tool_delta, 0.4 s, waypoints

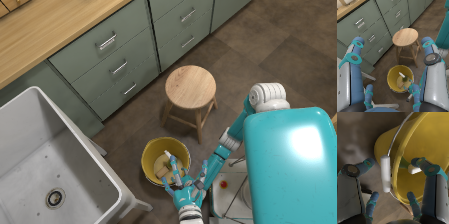R -19 1266 177, -33 86 39, 15 -36 92, 91, tips 0 -52 123, 52 0 123, 0 52 123, -52 0 123. L -2 707 120, -9 47 88, 89 -35 28, 126, tips 0 73 123, 73 0 123, 0 -73 123, -73 0 123. Camera 1530, -7 90 42, 100 7 0

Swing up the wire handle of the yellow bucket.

R496494529501501500491t500506500i494500500m500494500r506500500 L500500500
